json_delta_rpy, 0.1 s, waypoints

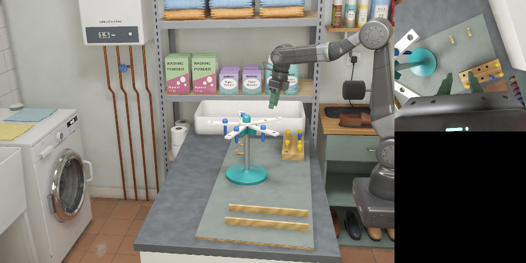R 501 -233 252, 17 -6 -98, -36 -93 -1, 37. Base. Camera 544 1570 819, 15 -92 -36, -99 -14 -4

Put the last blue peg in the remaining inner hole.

{"arm": {"position": {"x": -54.9, "y": -44.9, "z": -40.6}, "rotation": {"roll": 0.1, "pitch": 0.6, "yaw": -7.3}}, "base": {"forward": -0.3, "left": -0.1, "turn_left": 0.0}}
